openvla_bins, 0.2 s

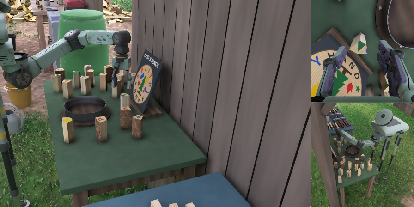R -176 -100 1538, -5 90 44, -96 -16 21, 64. Base. Camera 775, 4 -90 -44

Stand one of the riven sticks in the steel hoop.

136 140 145 129 107 118 135 128 128 128
